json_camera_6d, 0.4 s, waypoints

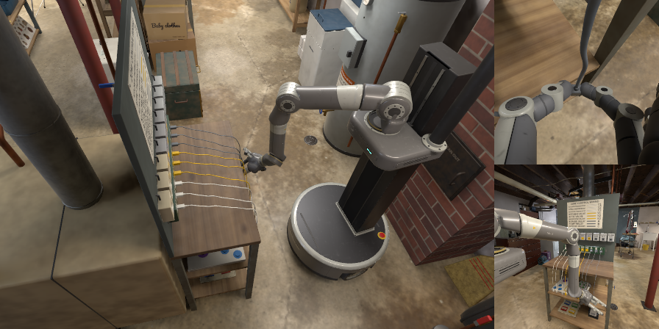R -38 16 1768, -67 18 72, 38 -75 54, 8, tips 0 -18 175, 30 114 166, 0 14 177, -30 115 165. Base. Camera 1919, 3 -63 -77
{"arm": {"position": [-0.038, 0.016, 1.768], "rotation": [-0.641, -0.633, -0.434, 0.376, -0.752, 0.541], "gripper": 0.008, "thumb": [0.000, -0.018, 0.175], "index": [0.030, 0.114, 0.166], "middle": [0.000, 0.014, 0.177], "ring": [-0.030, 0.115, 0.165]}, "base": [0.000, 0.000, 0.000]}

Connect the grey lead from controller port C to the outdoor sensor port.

{"arm": {"position": [-0.012, -0.017, 1.758], "rotation": [-0.674, -0.424, -0.605, 0.134, -0.875, 0.464], "gripper": 0.000, "thumb": [0.000, 0.003, 0.166], "index": [0.030, 0.104, 0.172], "middle": [0.000, -0.017, 0.161], "ring": [-0.030, 0.101, 0.173]}, "base": [0.000, 0.000, 0.000]}
